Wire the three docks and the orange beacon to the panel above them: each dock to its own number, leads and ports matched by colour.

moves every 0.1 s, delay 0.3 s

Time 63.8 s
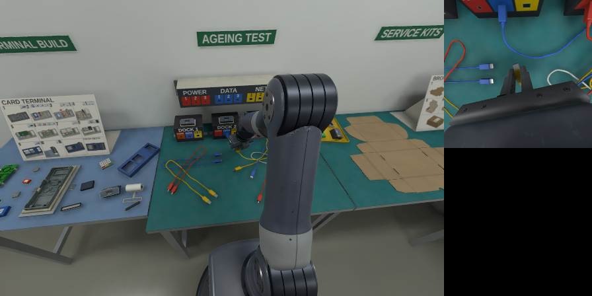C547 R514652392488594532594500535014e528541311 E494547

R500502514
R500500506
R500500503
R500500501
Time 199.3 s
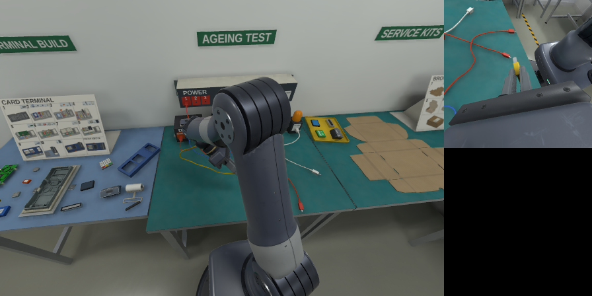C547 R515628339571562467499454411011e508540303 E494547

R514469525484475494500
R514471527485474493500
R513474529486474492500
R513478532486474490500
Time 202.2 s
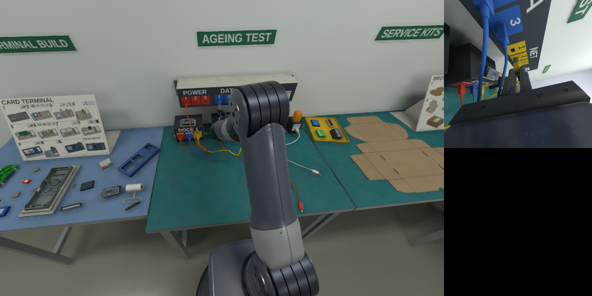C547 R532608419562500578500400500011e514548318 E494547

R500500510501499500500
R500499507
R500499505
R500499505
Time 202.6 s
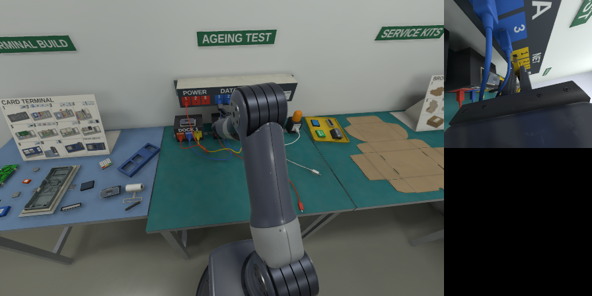C547 R533609424561499579499400500011e515550321 E494547

hold
hold
hold
hold
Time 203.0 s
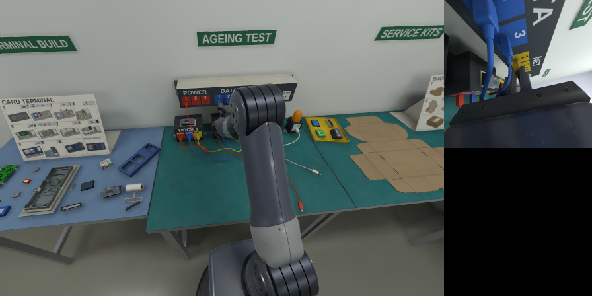C547 R532608426561498579498400499011e515551322 E494547

R500500505
R500500508
R500501512
R499501516
R499501519
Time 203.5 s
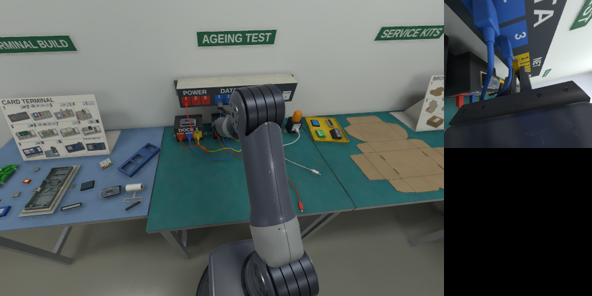C547 R532608427561498579498400499011e515551323 E494547

R500500519
R500500518499496500500
R501500518499494500500
R500500518499498500500
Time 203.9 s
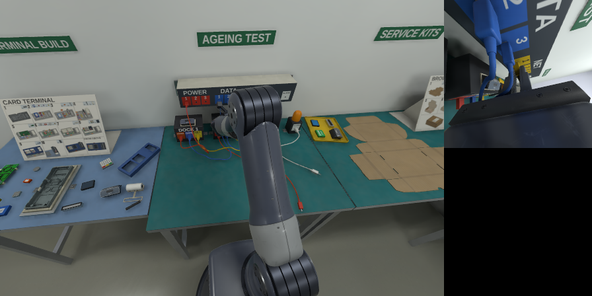C547 R532608429562498579498400498011e514553326 E494547

R500502503500501500500 B500500500
hold
hold
hold
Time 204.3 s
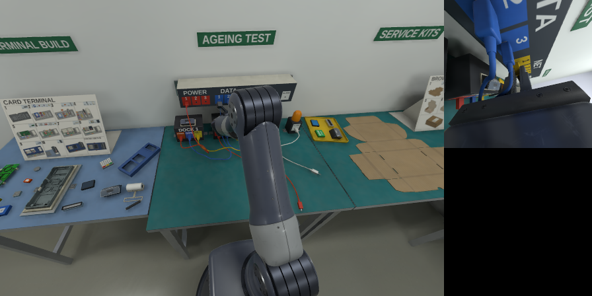C547 R532608430562498579498400499011e514553326 E494547

hold
R501501503
R501501501
hold
hold
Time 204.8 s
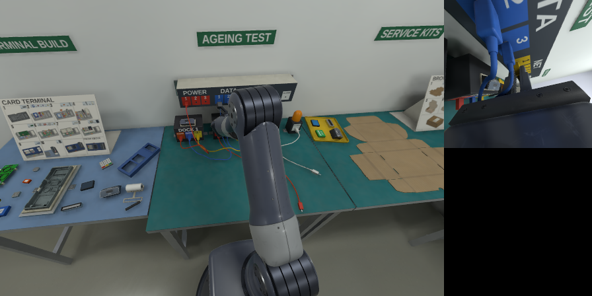C547 R532608428562497579498400498011e514553324 E494547

R501501500498500499510
R500501499497500499519
R497500495498499500500
R493499488499499502500
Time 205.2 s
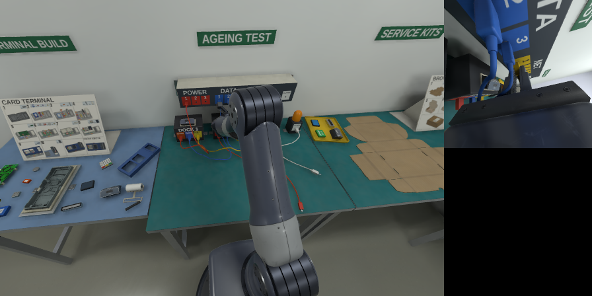C547 R532608428561497579498400498011e514552324 E494547

R488498478
R485495468500500501500
R492485459500501501500
R503477456500503502500
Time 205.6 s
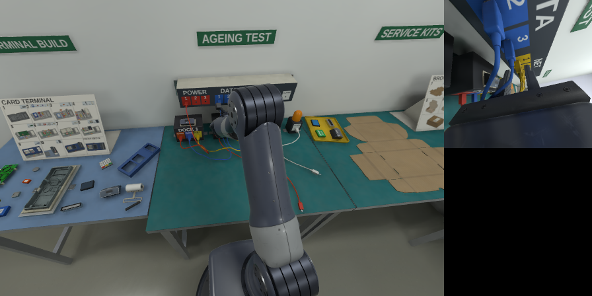C547 R530609425560500580499400501029e514551322 E494547

R518483459500512507500
R530493464500522512500
R536502470501528515500
R537506475502530516500
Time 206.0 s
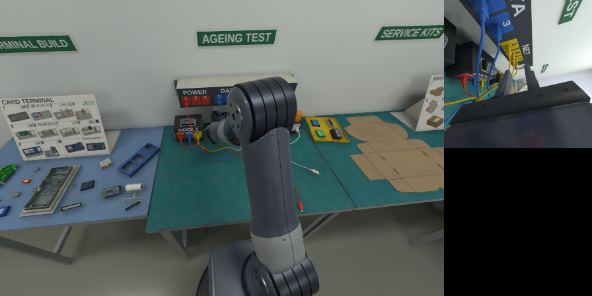C547 R528603408563502578501400501030e514542311 E494547

R537509477503531517500
R537509476504531517500
R536508476505530516500
R535508477506530515500
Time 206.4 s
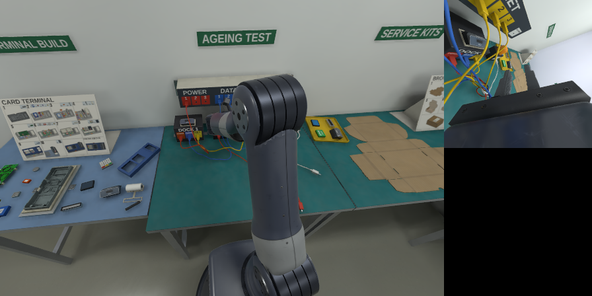C547 R543604396586518547523403494030e515540307 E494547

R535509477507530515500
R535509477509529514500
R535508476510529514500
R535509477511529513500
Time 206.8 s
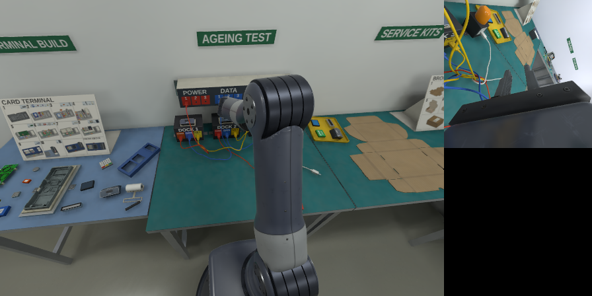C547 R558608386592538509539412473030e520541311 E494547

R533509478512528511500
R533509478513527511500
R533510478514527510500
R532510480515527508500
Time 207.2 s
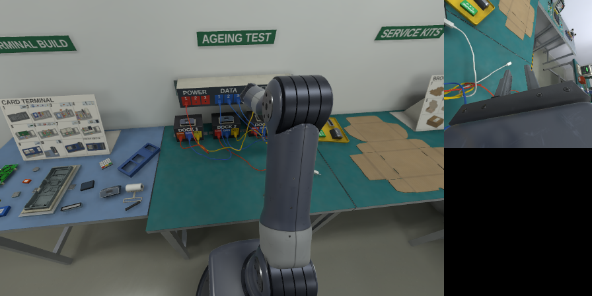C547 R573612377579557478537427443030e529542314 E494547

R530512481515527507500
R529514482516527506500
R528516484517527505500
R527518486517526504500
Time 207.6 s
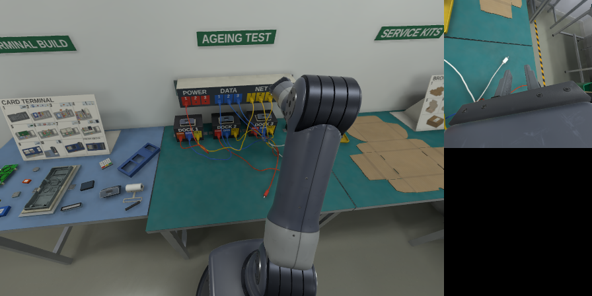C547 R587617368558573464517446418030e539542313 E494547

R524523489517525502500
R520529493518525500500
R513538500518525498500
R507546506516524497500
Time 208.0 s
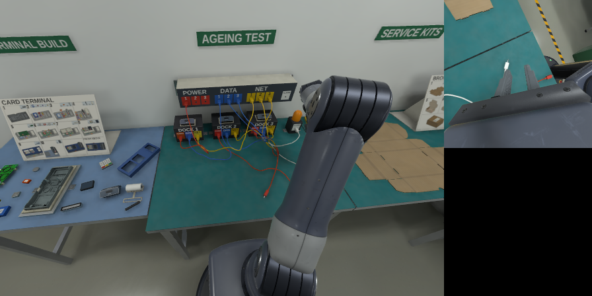C547 R599624362537586465485468406030e549542310 E494547

R502548507513519497500
R501544506510514498500
R500530503506507499500
R500517501502502499500
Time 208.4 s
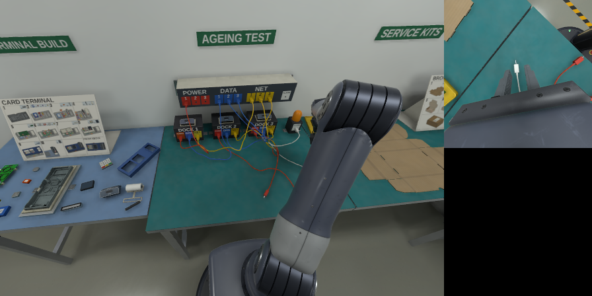C547 R604642363528593475451492413030e556544311 E494547

R499508500
R499504499
R500501499
hold
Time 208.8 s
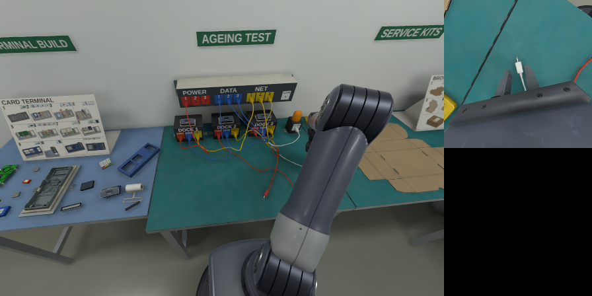C547 R604654364528594479442499418030e558548316 E494547

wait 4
R499500500
hold
hold
hold
R500503498501502500500
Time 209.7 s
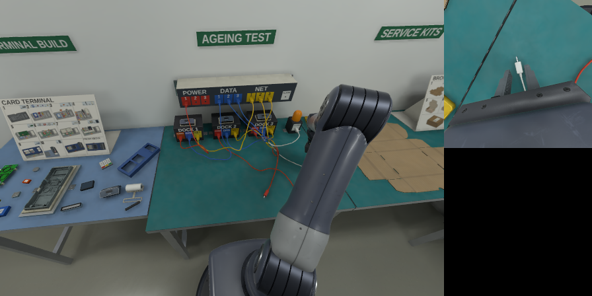C547 R604655364528594479443499418030e559549316 E494547

R501508497501503500500
R502513497501503500500
R502516497501503500500
R501515498
R500510499
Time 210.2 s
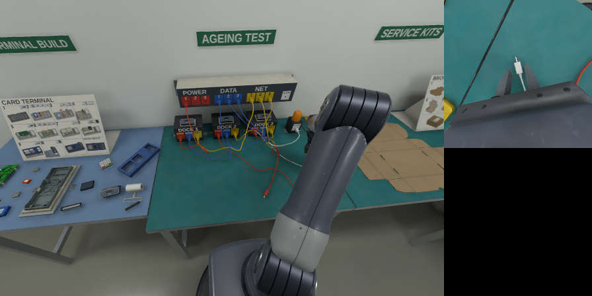C547 R604656364527594479441500419030e559549317 E494547

hold
R499502499
hold
R500502499500500500471
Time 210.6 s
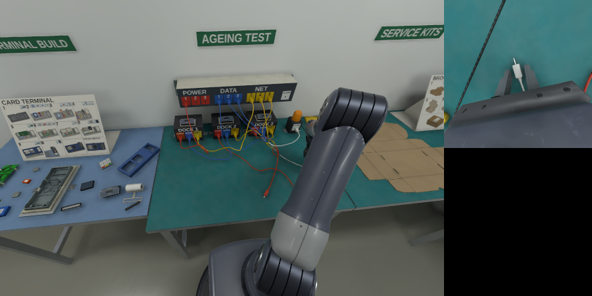C547 R604662363527594479439500421029e561552319 E494547

hold
hold
hold
hold
hold
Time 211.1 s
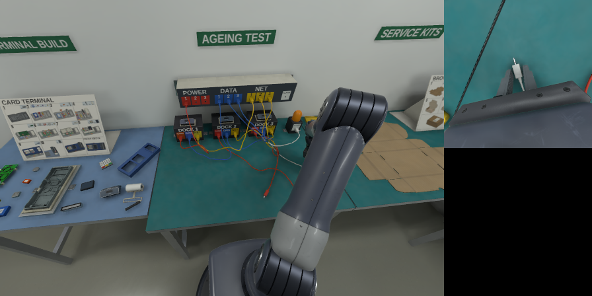C547 R604662363527594480439501421019e561552319 E494547

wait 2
R500495499
R499486499
R499470501500498500500
R499458502500495500500
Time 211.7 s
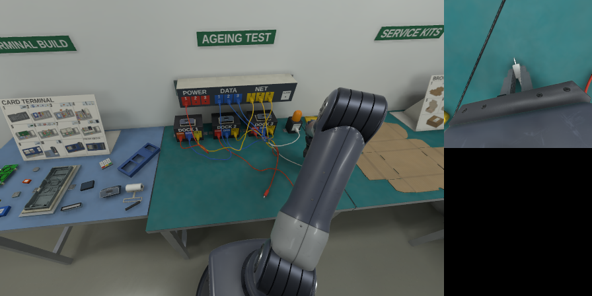C547 R604662363527594480439501421014e561552319 E494547

R497450505500490500500
R495447507499485500500
R492446512499479500500
R490449517500475500500
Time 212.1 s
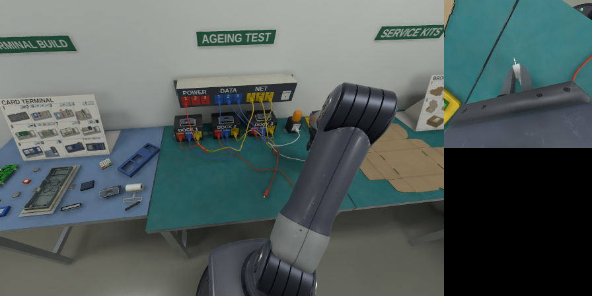C547 R604649364528594481443501418014e558547314 E494547

R486457522500473500500
R483466526500471500500
R481474529500469500500
R481481529500470500500
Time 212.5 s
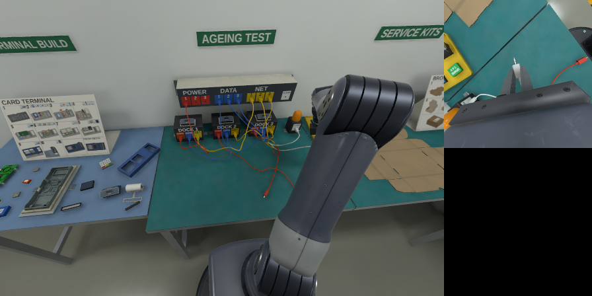C547 R600626370533594491472500404014e551539305 E494547

R482485530501469501500
R484489527500470501500
R486491526500470500500
R487492525500470500500
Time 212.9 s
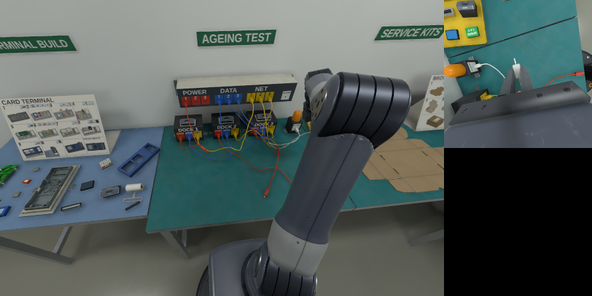C547 R592616383534594506518500402014e546537303 E494547

R489493524501470500500
R490495522501470501500
R491495522501469501500
R491496522500469500500
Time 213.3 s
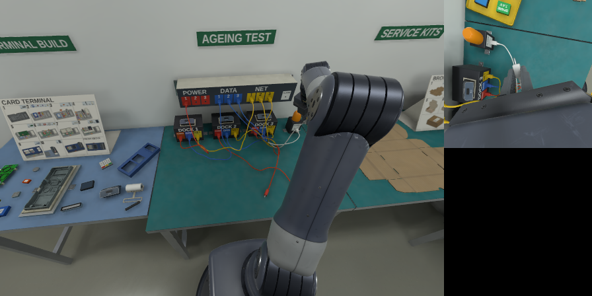C547 R586612394528594520559500419014e545538304 E494547

R492497521500469500500
R492497521500469500500
R493497520501469500500
R492497521501470500500
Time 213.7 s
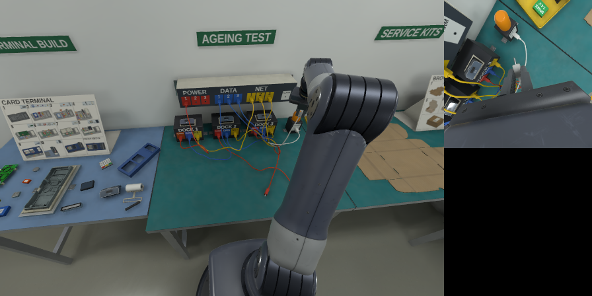C547 R581610404516594531589500454014e547539307 E494547

R492497527500474500500
R493498531500480500500
R495499525500489500500
R497499516
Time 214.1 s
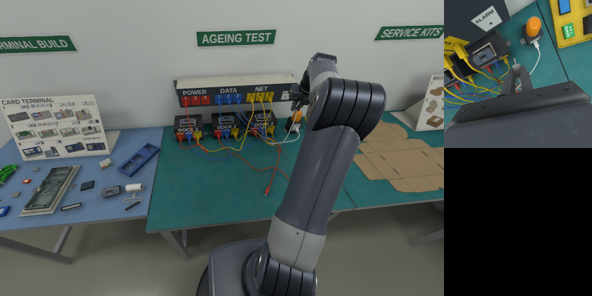C547 R578609413501594535600500497014e550543313 E494547

R499499508
R500499503501500500500
R500499501
hold
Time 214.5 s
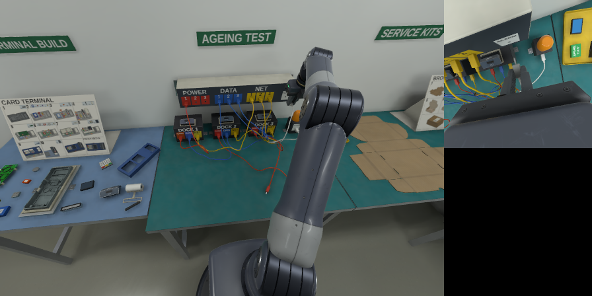C547 R576609423496594535599500511014e552552322 E494547

hold
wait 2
R500499504
R499499509
R498500512
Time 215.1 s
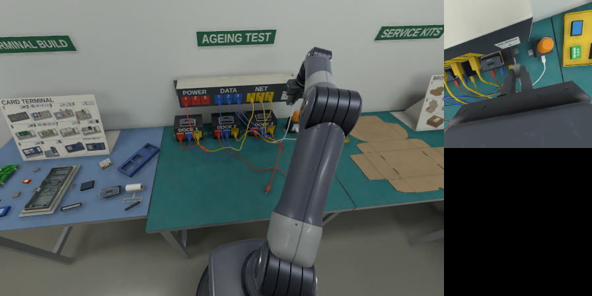C547 R576609424496594535599500511014e552553323 E494547

R498500512500500500500
R499500510
R499499508
R499499507
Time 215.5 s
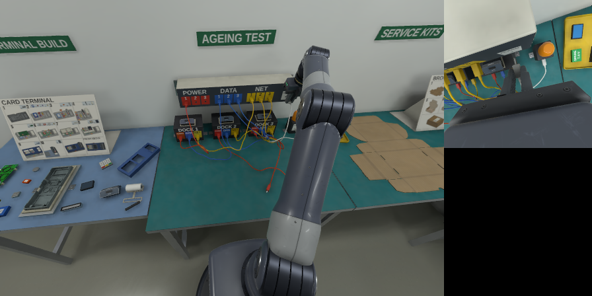C547 R576609428496594535599500511014e553556326 E494547

R499499508
R499500512
R499500516
R499500517
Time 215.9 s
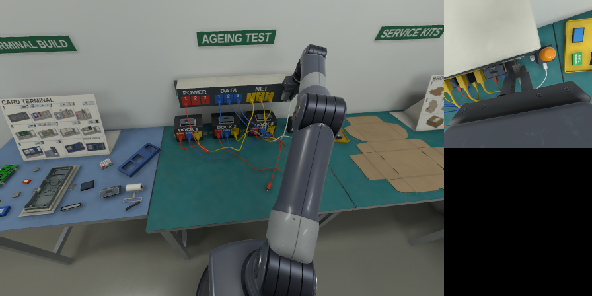C547 R575609432496594534599500511014e553561331 E494547

R499500519
R499500516
hold
R500500510
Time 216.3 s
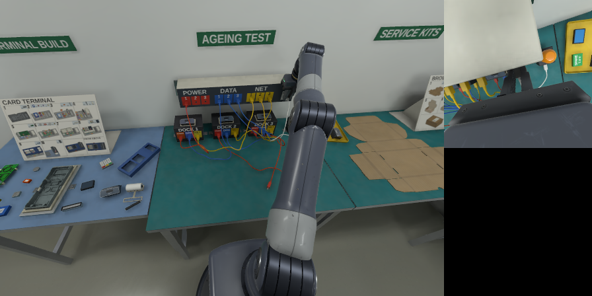C547 R575609435496595532599501511014e554568337 E494547

R500500505
R500500504
hold
R500500505
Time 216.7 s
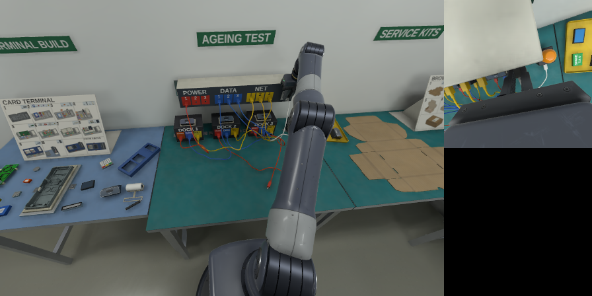C547 R575609435496595532599500511014e554569338 E494547

hold
R500500505502500500510
R500500505502500500505
hold
hold
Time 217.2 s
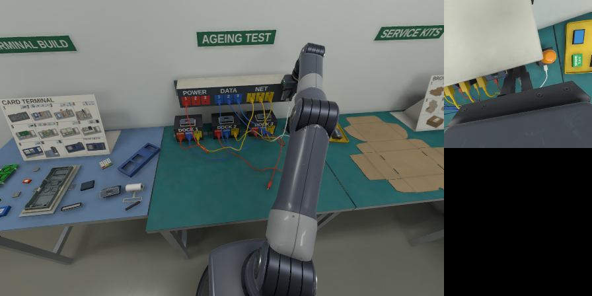C547 R575609434496594533599500511014e554566335 E494547

R500498498501500500511
R500493493
R501487486
R503480474
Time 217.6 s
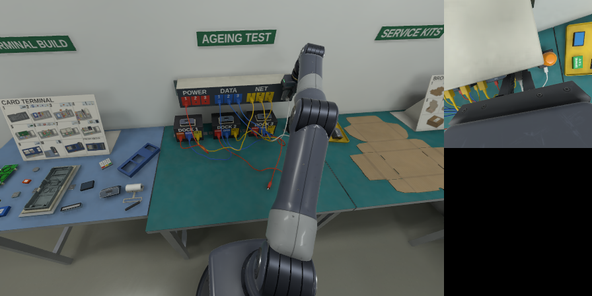C547 R575609435496594535599500511019e554566335 E494547

R504479464500502500500
R503487454500509500500
R502500449499517500500
R501508449499524500500
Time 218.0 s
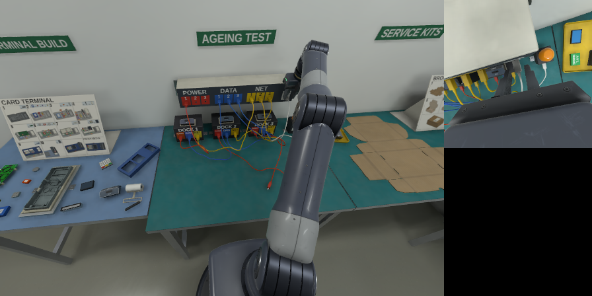C547 R575605429496594535599500511030e553558329 E494547

R501513452499528500500
R500515453499530500500
R500516452499530500500
R500515455499530500500
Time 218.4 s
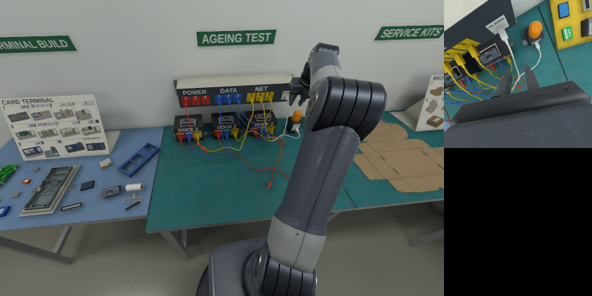C547 R577603410504594535599500488030e548541310 E494547

R501515456499530500500
R500515457499531500500
R500515460500531500500
R500515463500530500500
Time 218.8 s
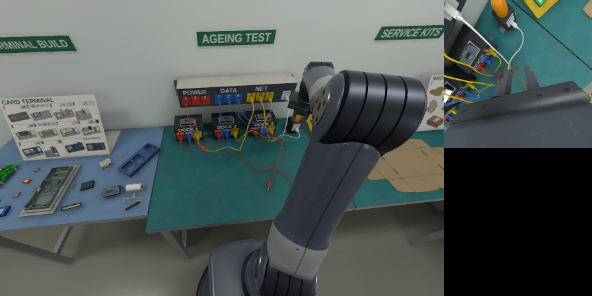C547 R577610390518594530584500446030e542533295 E494547

R500515465499530500500
R500514468499530500500
R499514469499531500500
R499515470500530500500
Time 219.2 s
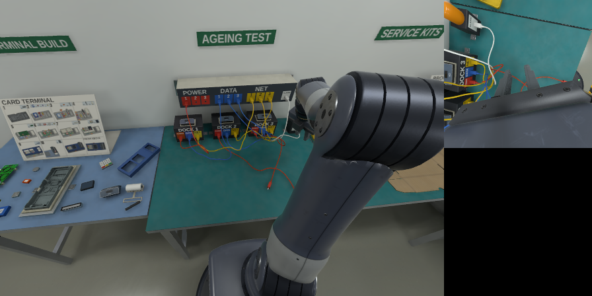C547 R577617373529594519552501415030e539530287 E494547

R499515472500530500500
R499515473500531500500
R499514475499530500500
R499514476499530500500
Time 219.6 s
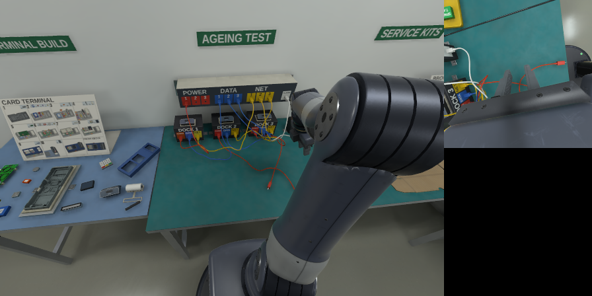C547 R577623359534594503510500400030e538530285 E494547

R499515478500530500500
R499515478500530499500
R499514479500530499500
R498514479500530500500
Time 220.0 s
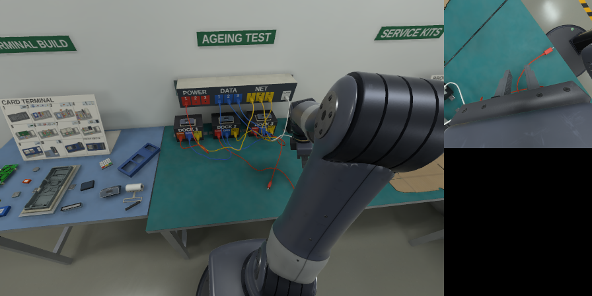C547 R577630348532594488465499406030e539530287 E494547

R498514480500530500500
R498514480500530500500
R498514479500530500500
R498514479500529500500
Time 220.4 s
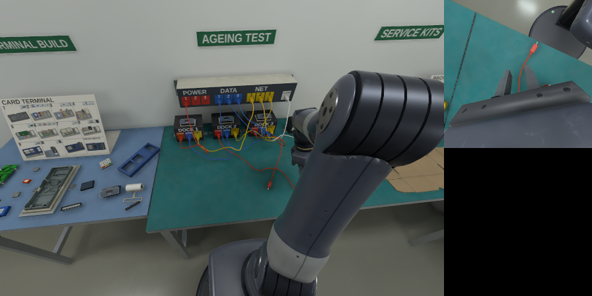C547 R576637339523594475427500431030e541531290 E494547

R498516480500529500500
R498520482500527500500
R499524485500522500500
R499521491500513500500
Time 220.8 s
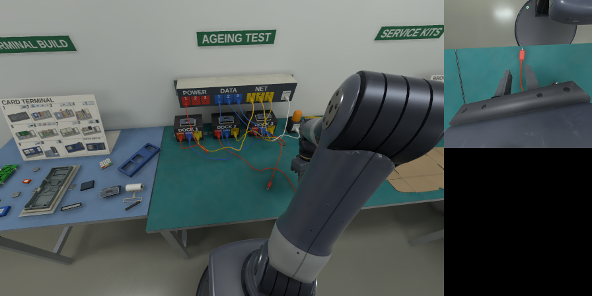C547 R575643330510594467405500470030e545532292 E494547

R500514496
R500508499
R500504500500500500500
hold
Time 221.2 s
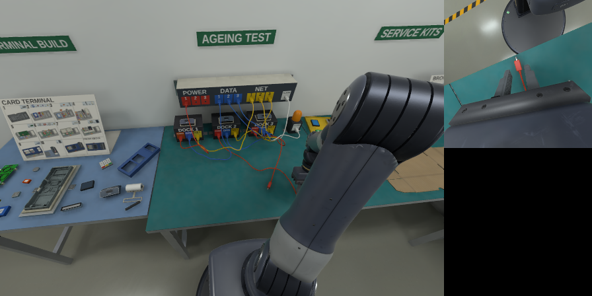C547 R575652324499594466400499501030e549534295 E494547

hold
R500500500
hold
hold
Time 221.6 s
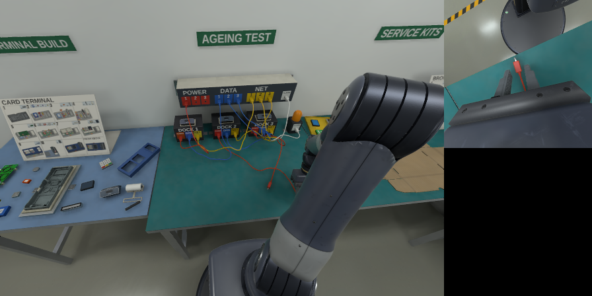C547 R575655324499594466400499502030e550535297 E494547

hold
R501506501500499499500
R502512501500498499500
R501516501
R500516499
R500512496
R500507493
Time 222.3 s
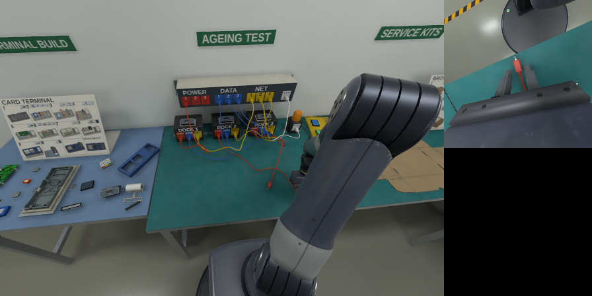C547 R575658325500594466400500500030e551536299 E494547

R500503495
R500501498
hold
R500500499500500500471
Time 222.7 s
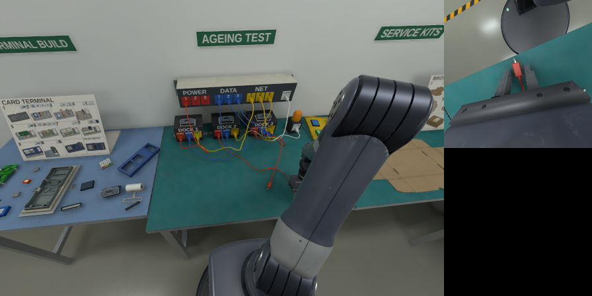C547 R575663323500594466400500500029e553538302 E494547

hold
hold
hold
hold
hold
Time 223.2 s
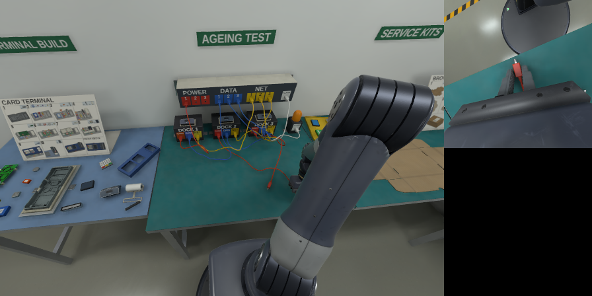C547 R575663323500594466400500500015e553538302 E494547

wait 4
R500501500
hold
hold
R500500506
R500498513
R500493521
R500485524500499500500
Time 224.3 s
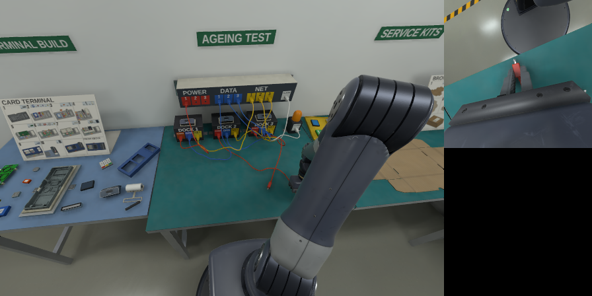C547 R575663323500594466400500500014e553538302 E494547

R496471518500496500500
R491459510500492500500
R481459508500483500500
R472465512500475500500
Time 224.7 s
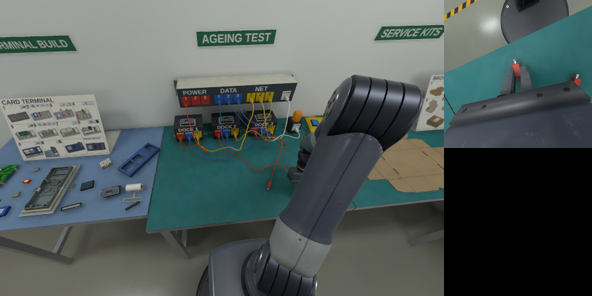C547 R575658332501594465400500499014e552539304 E494547

R467470513500472500500
R466471514500471501500
R467473514499471501500
R468475515499471501500
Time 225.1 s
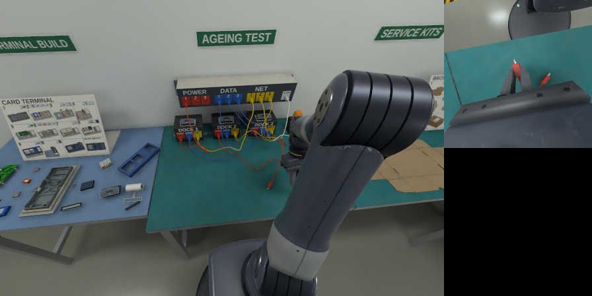C547 R566642336511594467404501471014e543533295 E494547

R468477516500471500500
R467479517500471500500
R467482519500471501500
R467484521500471501500
